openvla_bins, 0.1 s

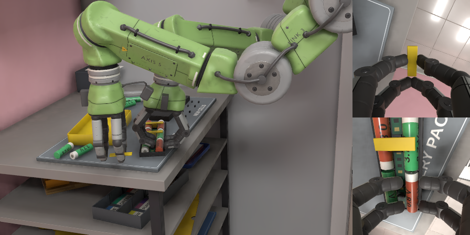R -39 64 1070, -12 94 32, 99 11 4, 19, tips 19 -17 131, 18 17 130, -18 17 130, -18 -17 130. L -128 72 934, 5 94 33, 1 33 -95, 7, tips 18 12 146, 18 -11 146, -18 -4 145, -18 5 145. Base. Camera 425, -5 -95 -32

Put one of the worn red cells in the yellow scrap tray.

128 131 129 128 128 128 32 128 130 128 128 126 128 128 126 128 128 130 128 128 128 128 128 128 128 0 128 128 128 128 128 128 128 128 128 128 128 128 128 128 128
